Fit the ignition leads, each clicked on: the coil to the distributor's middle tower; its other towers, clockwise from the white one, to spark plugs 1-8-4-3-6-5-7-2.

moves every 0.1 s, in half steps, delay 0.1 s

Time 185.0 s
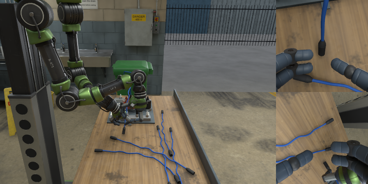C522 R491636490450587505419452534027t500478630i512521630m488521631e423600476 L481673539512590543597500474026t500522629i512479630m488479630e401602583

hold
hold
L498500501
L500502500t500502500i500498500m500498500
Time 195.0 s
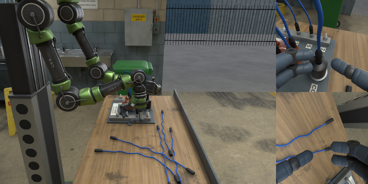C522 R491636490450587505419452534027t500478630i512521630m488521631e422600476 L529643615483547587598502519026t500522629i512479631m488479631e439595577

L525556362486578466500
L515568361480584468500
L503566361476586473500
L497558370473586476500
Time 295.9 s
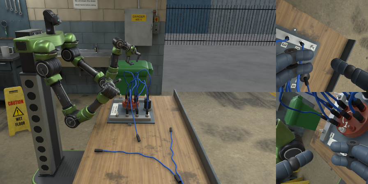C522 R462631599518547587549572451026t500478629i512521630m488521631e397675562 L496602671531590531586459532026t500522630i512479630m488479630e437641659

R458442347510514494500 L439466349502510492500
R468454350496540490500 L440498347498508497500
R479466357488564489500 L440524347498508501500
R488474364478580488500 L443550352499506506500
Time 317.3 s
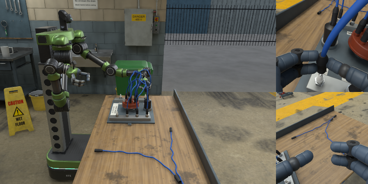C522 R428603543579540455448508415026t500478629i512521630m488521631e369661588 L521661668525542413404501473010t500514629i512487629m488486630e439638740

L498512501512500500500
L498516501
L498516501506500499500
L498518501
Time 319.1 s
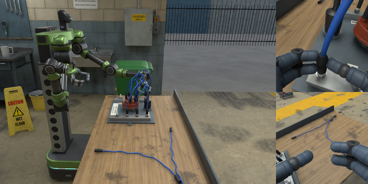C522 R428603543579540455448508415026t500478629i512521630m488521631e369661588 L521670668525547415404504474010t500514629i512487629m488487629e440635739

L498550501
hold
L500536500
L500530500
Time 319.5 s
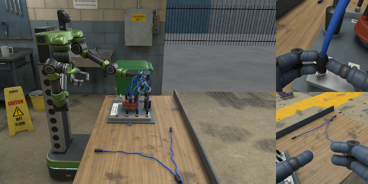C522 R427603543580540455448508415026t500478629i512521630m488521631e369661588 L521671668526546415404505474010t500513627i512487629m488486629e441634739

L498518501
L499508503500500504500
L499506503
hold
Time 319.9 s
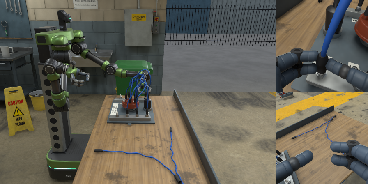C522 R428603543579540455448508415026t500478629i512521630m488521631e369661588 L521671668526548416404505473010t500513627i512487629m488486630e440636739

hold
hold
Lt500489493i500509496m500509495
Lt500501500i500501500m500501500
Lt500501500i500499500m500499500
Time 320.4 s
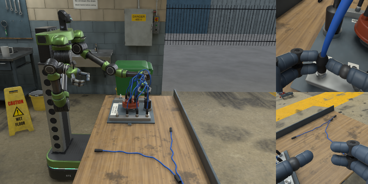C522 R428603543579540455448508415026t500478629i512521630m488521631e369661588 L521671668525548416404504473010t500514627i512487629m488487630e440636739

Lt500502500i500498500m500497500
Lt500502500i500496500m500495500
Lt500504500i500495500m500494500
Lt500506501i500495500
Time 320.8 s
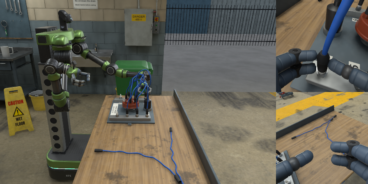C522 R428603543579541455448508415026t500478629i512521630m488521631e369661588 L521673668525548416404503473017t500518628i512484629m488484630e440636739

Lt500506502i500496501m500496501
L495488503t500503502
L495476508t500500501
L494460518500498500500
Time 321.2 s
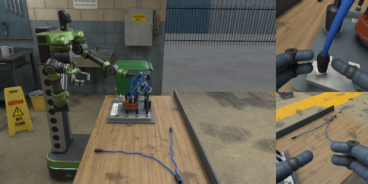C522 R428603543579540455448508415026t500478629i512521630m488521631e369661588 L521672668525548416404503473027t500523629i512480630m488479631e440636739

L493450530500494500500
L491460546499482506500
L491488557499466513500
L484512564497448521500
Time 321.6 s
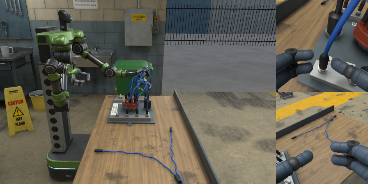C522 R428603543579540455448508415026t500478629i512521630m488521631e369661588 L521665674529548418405502467026t500522629i512479630m488479631e437641741

L471524567492438529500
L448520563489438535500
L420510557489444542500
L389498541499456550500
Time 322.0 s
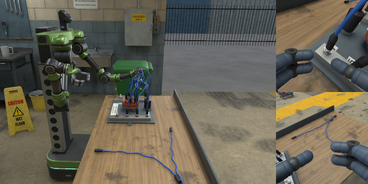C522 R428603543579540455448508415026t500478629i512521630m488521631e369661588 L516668685547553429424485437026t500522629i512479630m488479631e422659747

L361490523517472560500
L344488503530484566500
L337488489541490569500
L338490474539486565500
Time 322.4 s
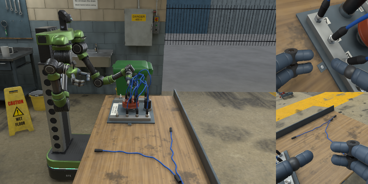C522 R428603543579540455448508415026t500478629i512521630m488521631e369661588 L492668689537574443445468423026t500522629i512479630m488479631e406670749

L340488459531480561500
L344490439526474557500
L355492419526472557500
L374498404529472555500
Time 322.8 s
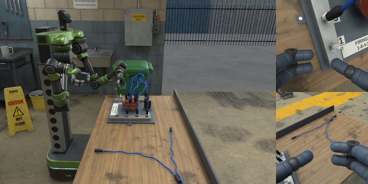C522 R428603543579540455448508415026t500478629i512521630m488521631e369661588 L464667681512592462467468411026t500522629i512479630m488479631e400673743

L400502397535476552500
L426504405536482543500
L450500423532488532500
L470498448523492521500
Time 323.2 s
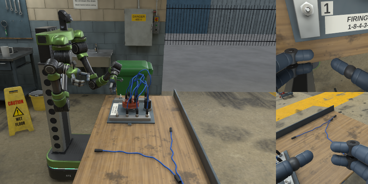C522 R428603543579541455447508415026t500478629i512521630m488521631e369661588 L447668664488598482488481403026t500522629i512479630m488479631e399670732

L484496475
L493498493
L496498500500500500500
hold
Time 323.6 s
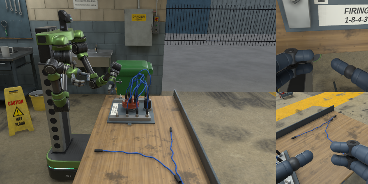C522 R428603543579540455448508415026t500478629i512521630m488521631e369661588 L445667659482598489491487401026t500522629i512479630m488479631e402667725

hold
R498496501 L499496503
R498486501e500488500 L499488503e502488499
R497472502e500474500 L499474503e502474499
R498456504e500460500 L498458501e502458499
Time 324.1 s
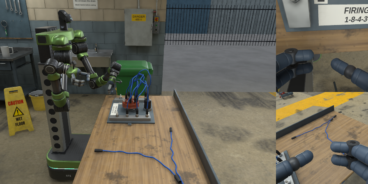C522 R428603543579541455448508415026t500478629i512521630m488521631e369660587 L444667659482598489491487401026t500522629i512479630m488479631e402667725

R498444504e501450497 L498444501e502450496
R498436504e502442492 L497436502e506444494
R497438502e501444494 L497438502e504444495
R497444502e502446499 L499444503e502446499
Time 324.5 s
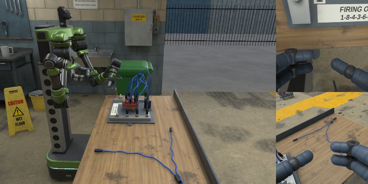C522 R428594543579540455448508415026t500478629i512521630m488521631e369652587 L444658659482598489491487401026t500522629i512479630m488479631e402659725

R497448502e501448502 L499448503e500446500
R498448501e501448502 L499448503e500446500
R498446501e501448502 L497448502e500446500
R498444504e502446499 L497444502e501446497
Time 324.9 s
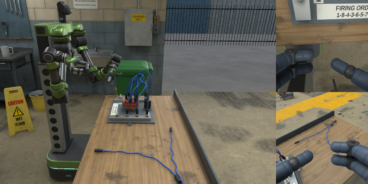C522 R428585543579541455448508415026t500478629i512521630m488521631e369643586 L445649659482598489491487401026t500522629i512479630m488479631e402649725

R498446504e501450502 L497448502e500448500
R498446504e500448500 L498446501e502448499
R497448502e501450502 L499448503e502448499
R497448502e501450502 L499448503e502448499
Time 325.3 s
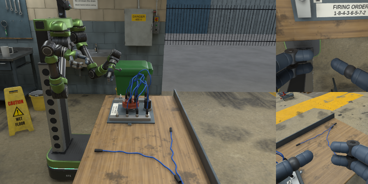C522 R428576543579540455448508415026t500478629i512521630m488521631e369634586 L444640659482598489491487401026t500522629i512479630m488479631e402640725

R497448502e501450502 L498450504e500448500
R498450504e500450504 L497452502e498448501
R498458504e499456510 L497458502e495450503
R498470504e499468510 L498472501e497464502
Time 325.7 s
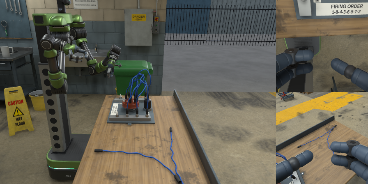C522 R428567543579541455448508415026t500478629i512521630m488521631e369625586 L445631659482598489491487401026t500522629i512479630m488479631e402632725

hold
hold
hold
hold
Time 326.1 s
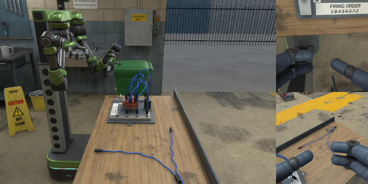C522 R428564543579540455448508415026t500478629i512521630m488521631e369621588 L445628659482598489491487401026t500522629i512479630m488479631e401627725

L497496502
hold
hold
B500497500
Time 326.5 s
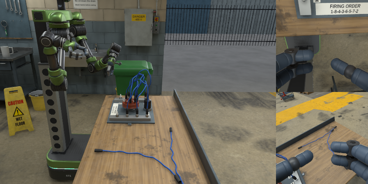C522 R428564543579541455448508415026t500478629i512521630m488521631e369621588 L445628659482598489491487401026t500522629i512479630m488479631e402627725

B500492500
B500486500
B501481500
B501476500
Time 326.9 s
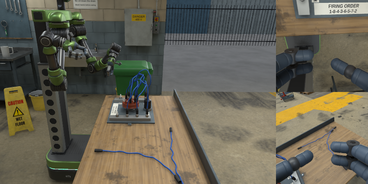C522 R428563541579540454448507415026t500478629i512521630m488521631e369621585 L444628657482598489491487401026t500522629i512479630m488479631e401627722

B501472500
R498498501 B501468501
B501464501
B501460501
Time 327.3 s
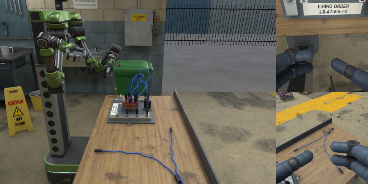C522 R429564529579541455448508415026t500478629i512521630m488521631e369621573 L445628645482598489491487401026t500522629i512479630m488479631e402627711

B501456500
B502452500
B502448500
B502445501
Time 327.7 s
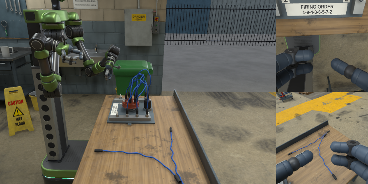C522 R429563511579540455448508415026t500478629i512521630m488521631e369621555 L445628627482598489491487401026t500522629i512479630m488479631e402627693

B501443501
B501441501
B502439500
B502438500
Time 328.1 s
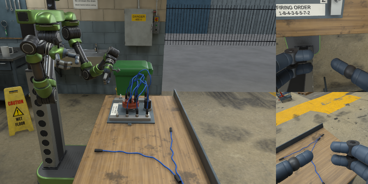C522 R430564487580541455448508415026t500478629i512521630m488521631e370621531 L446628603482598489491487401026t500522629i512479630m488479631e402627669

B502437500
B502435501
B502434501
B502435501
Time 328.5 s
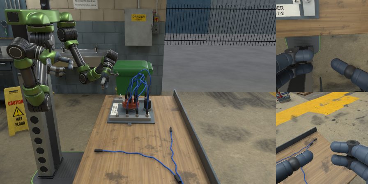C522 R431564461580540455448508415026t500478629i512521630m488521631e371621505 L446628577482598489491487401026t500522629i512479630m488479631e403627643

B502436501
B502436501
B502437500
B502439500
